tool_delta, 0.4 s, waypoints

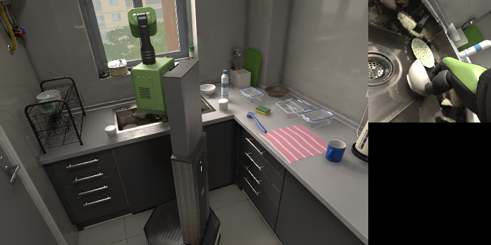R -158 965 1614, 31 94 -14, 62 -9 78, 0, tips 18 44 123, 22 56 125, 2 55 126, -12 51 120. Base. Camera 1710, -4 51 86, 100 8 0

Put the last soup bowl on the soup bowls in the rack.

R502507419485502470500t500533480i498477488m503483489r500499500
